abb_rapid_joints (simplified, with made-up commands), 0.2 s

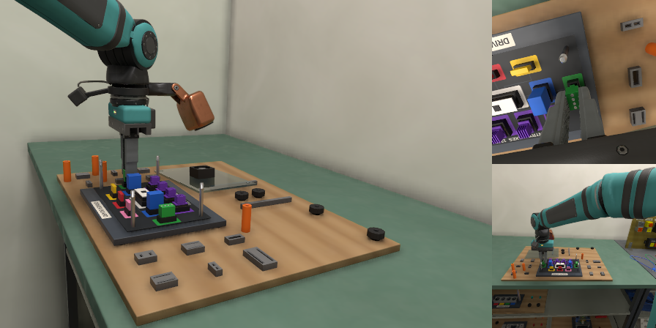R joints -57 1 109 0 70 39, 380 498 61, 0 0 -100, -31 95 0, 12. Camera 411 -262 256, 24 94 -23, 97 -23 5
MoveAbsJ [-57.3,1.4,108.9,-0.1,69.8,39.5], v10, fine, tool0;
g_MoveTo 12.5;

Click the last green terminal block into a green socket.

MoveAbsJ [-57.3,1.6,109.8,0.0,68.5,39.2], v30, fine, tool0;
g_MoveTo 0.5;
